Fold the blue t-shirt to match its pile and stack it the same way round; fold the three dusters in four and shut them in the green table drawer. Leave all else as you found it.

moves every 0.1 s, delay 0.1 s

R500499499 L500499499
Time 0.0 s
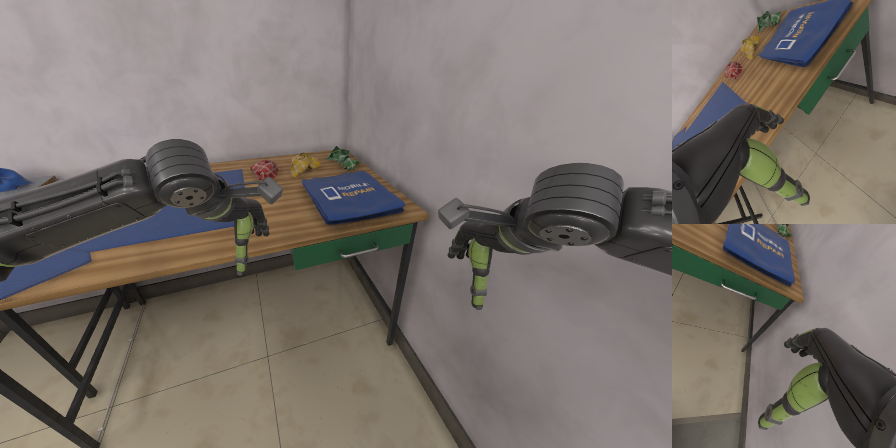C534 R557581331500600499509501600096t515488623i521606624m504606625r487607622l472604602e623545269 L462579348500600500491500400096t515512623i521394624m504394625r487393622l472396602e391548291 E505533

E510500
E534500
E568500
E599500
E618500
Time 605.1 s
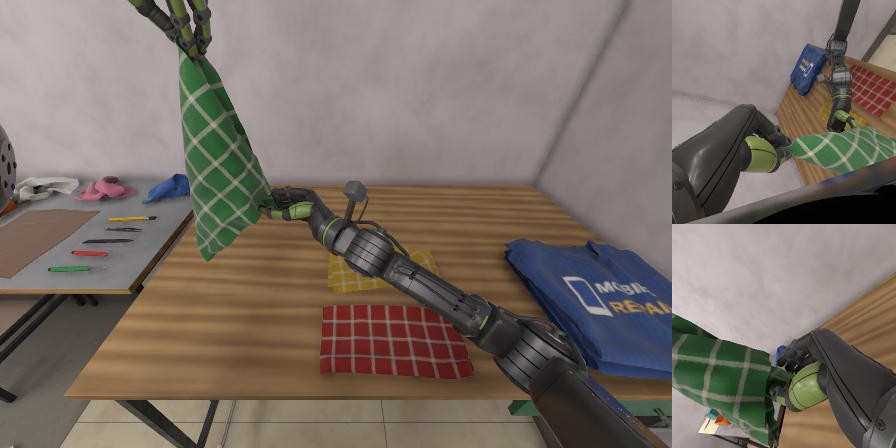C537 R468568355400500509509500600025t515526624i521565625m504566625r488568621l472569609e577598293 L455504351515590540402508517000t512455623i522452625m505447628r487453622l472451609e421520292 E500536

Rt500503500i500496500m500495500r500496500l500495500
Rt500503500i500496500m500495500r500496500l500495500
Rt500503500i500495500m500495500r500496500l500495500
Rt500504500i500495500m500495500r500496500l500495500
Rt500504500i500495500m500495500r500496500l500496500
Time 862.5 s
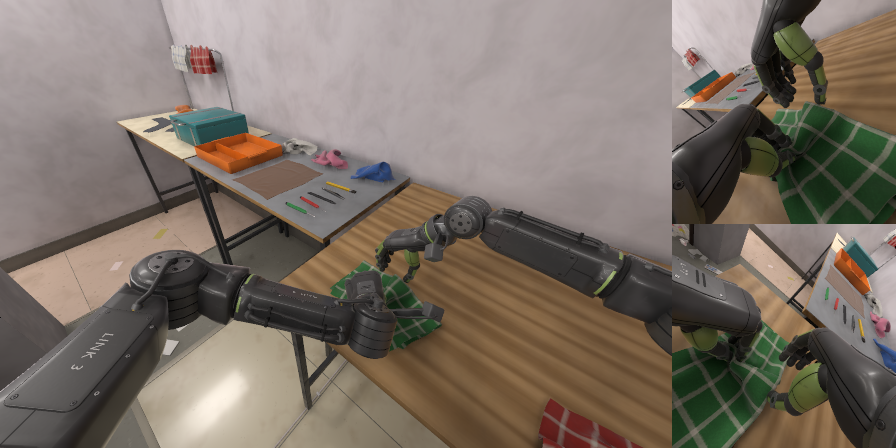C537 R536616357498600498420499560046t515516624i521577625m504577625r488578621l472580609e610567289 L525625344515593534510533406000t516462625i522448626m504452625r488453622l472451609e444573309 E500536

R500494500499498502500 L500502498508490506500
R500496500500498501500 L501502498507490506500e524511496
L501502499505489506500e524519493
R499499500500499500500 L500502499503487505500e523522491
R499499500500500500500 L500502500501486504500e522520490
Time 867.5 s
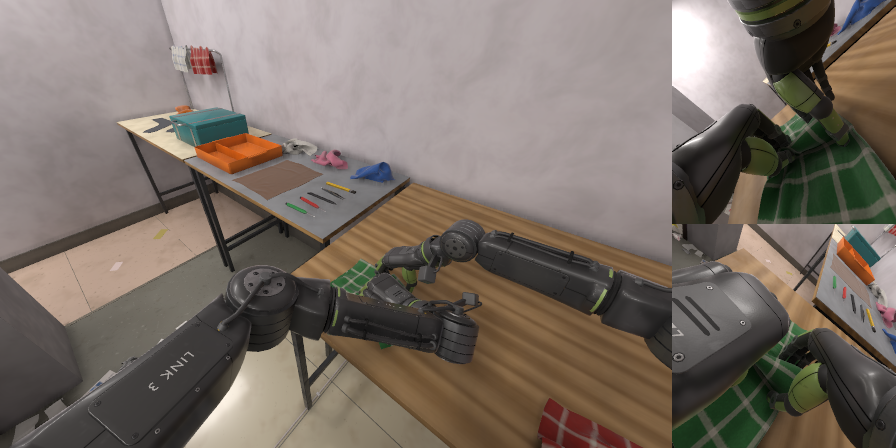C537 R536627355497600498423499564046t515516624i521577625m504577625r488577621l472580609e610571288 L525625344474588539549547426000t516461625i522448626m503450626r488453622l472451609e475575303 E500536

Ri500495500m500495500r500495500l500494500
Rt500505500i500496500m500495500r500496500l500494500
Ri500496500m500496500r500496500l500494500
Rt500501500i500496500m500495500r500496500l500495500
Ri500495500m500496500r500496500l500495500
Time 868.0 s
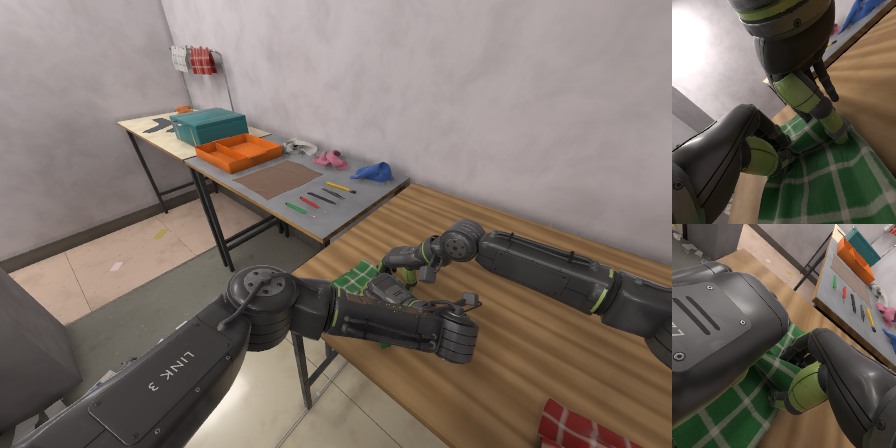C537 R536627355497600498423500564037t515518625i521569625m504570625r488570621l472569609e610571288 L525625344474588539549547426000t516461625i522448626m503450626r488453622l472451609e475575304 E500536

Ri500495500m500496500r500496500l500495500
Ri500495500m500496500r500496500l500495500
Ri500495500m500496500r500496500l500495500
Ri500495500m500496500r500496500l500495500
Ri500495500m500496500r500496500l501495500
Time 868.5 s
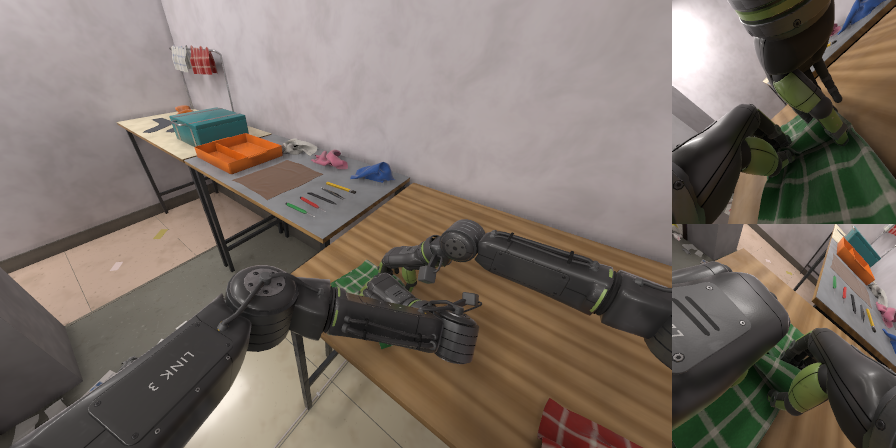C537 R536627355497600498423499564031t515518624i521563626m504564625r488563621l472562609e610571288 L525625344474588539549547426000t516461625i522448626m503450626r488453622l472451609e475575304 E500536

Ri500494500m500496500r500496500l501495500
Ri500494500m500496500r500496500l500495500
Ri500494500m500496501r500496500l500495500
Ri500493499m500496500r500496500l500495500
Rt500501500i500493499m500495500r500496500l500495500
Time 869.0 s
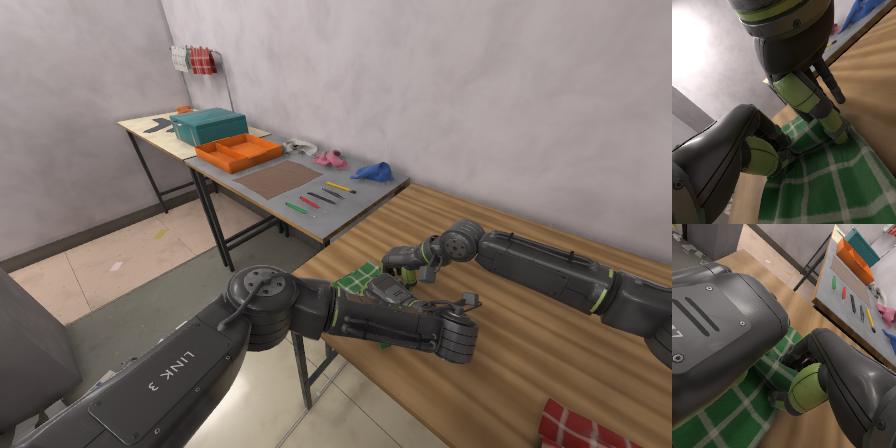C537 R536627355497600498423499564024t515517624i521555626m504557625r488557621l472554609e610571288 L525625344474588539549547426000t516461625i522448626m503450626r488453622l472451609e475575303 E500536

Ri500493499m500495500r500496500l500496500
Ri500494499m500496500r500496500
Rm500495500r500496500
Rm500496500r500496500
Rt500504500i500501500m500498500r500496500
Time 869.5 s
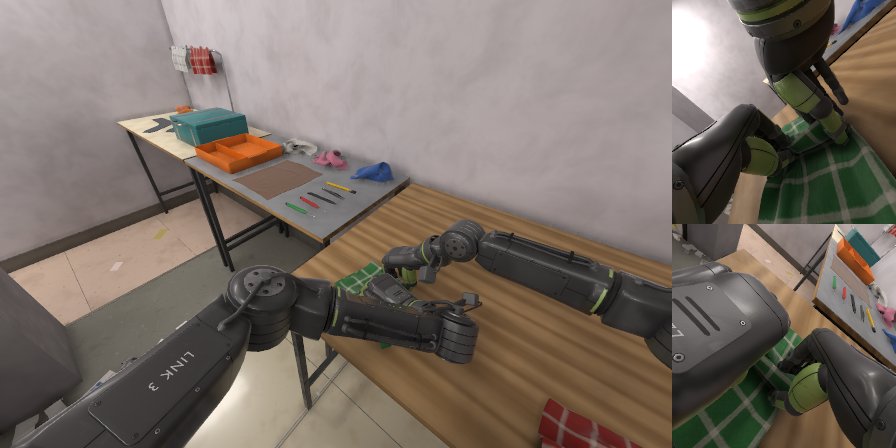C537 R536627355497600498423499564016t515518624i521547624m504550625r488550621l472549609e610571288 L525625344474588539549547426000t516461625i522448626m503450626r488453622l472451609e475575303 E500536

Rt501523496i499494497m500498498
Rt503538489i498486493m500494496
Rt505545481i497480489m501490494
Ri497480489
R500504499t505538482m502490496
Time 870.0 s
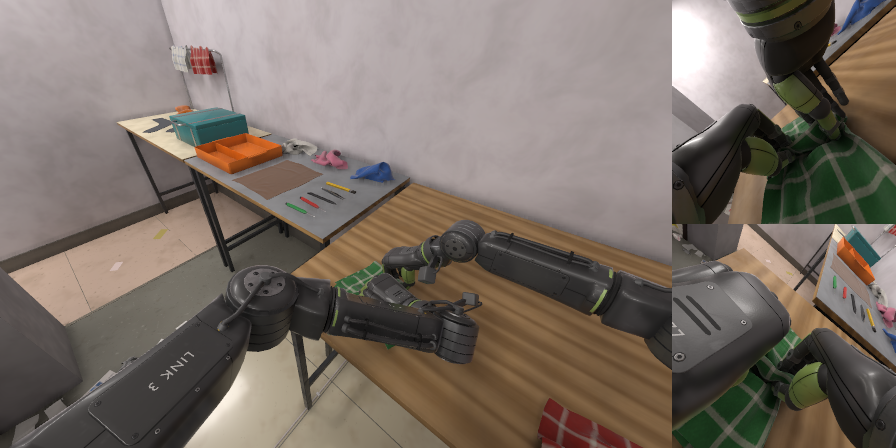C537 R536628355497600498423499564000t515531623i521546624m503546623r488547621l472549609e610571288 L525625344474588539549547426000t516461625i522448626m503450626r488453622l472451609e475575303 E500536

Rm502490496
Rt505539481
Rt505540481
Rm501490494
hold
Rt505540480
R499504498
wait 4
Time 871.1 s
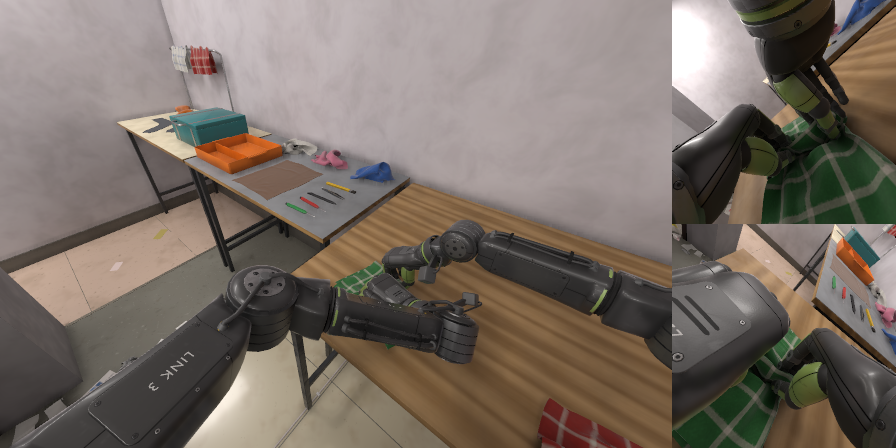C537 R536627355497600498423499564000t516531624i521547624m505546624r488547621l472549609e610571288 L525625344474588539549547426000t516461625i522448626m503450626r488453622l472451609e475575304 E500536

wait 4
R500500498499498500500 L498499499500502499500
R499497499499495501500 L498495499499505498500
R499491499500492502500 L498489499499507498500e485501505
R499485499500491502500 L497484499499508497500e481502506
R500481499500490502500 L497482498498509496500
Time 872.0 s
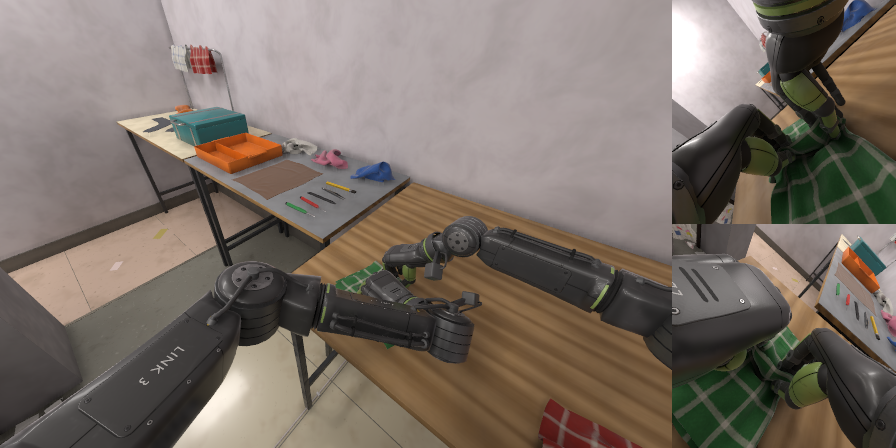C537 R536625354495600497418498557000t516532624i521547625m505546624r488547621l472549609e610571288 L525622343479589539544545422000t516461625i522448626m503451626r488453622l472451609e471575305 E500536

R499480500500490503500 L498480499498510496500
R499479500500490503500 L498479499497509496500
R500478499499491503500 L497478499496509496500
R500477499499491503500 L497477499495509495500
R500476499498492503500 L498475499495509495500
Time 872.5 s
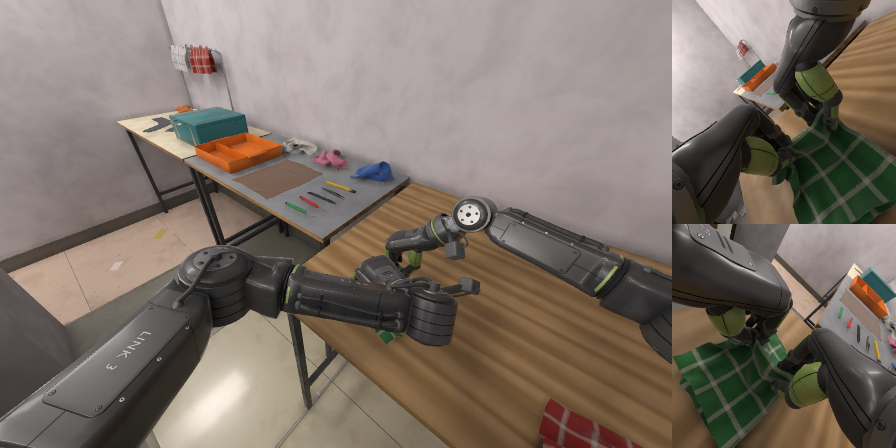C537 R536614355491599495410494542000t516532624i521548625m505546624r488547621l472549609e609569289 L525611343493593537533537413000t516461625i522448626m503451626r488453622l472451609e460570308 E500536

R499475498498492503500 L497474498495509495500
R499474498499492503500 L497473498495509495500
R499473498500494502500 L497473498495506496500e488486502
R500473497499496501500 L498473498495503497500e492482502
R500473496499497501500e499487503 L498472497495501497500e496480500
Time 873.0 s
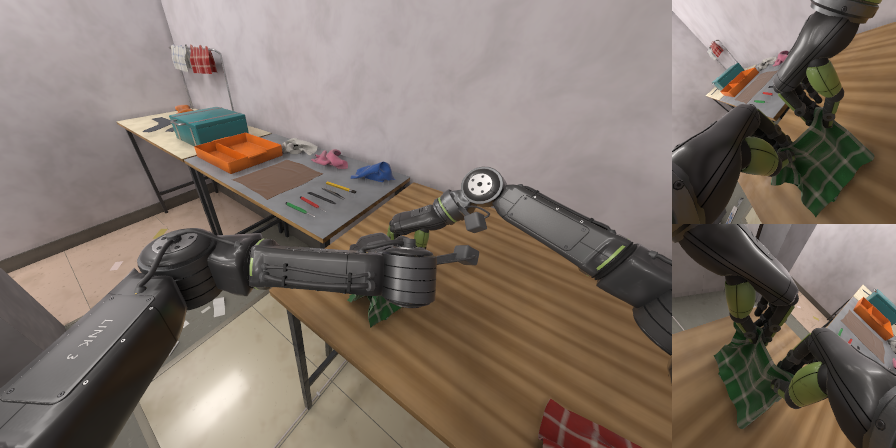C537 R536601354487599491405490530000t517532624i521548625m505546624r488547621l472549609e608567291 L525598342505596528523526406000t516461625i522448626m503451626r488453622l472451609e451564310 E500536

R500473495500497502500e499491502 L497472495495500498500e496475500
R499469495500498502500e499488502 L497469495495500498500e498464499
R499472493499498501500e500489501 L498471495495500498500e495465498
R500475494500498501500 L498474496496500498500e497466496
R500482495 L498482496497500499500e497474496
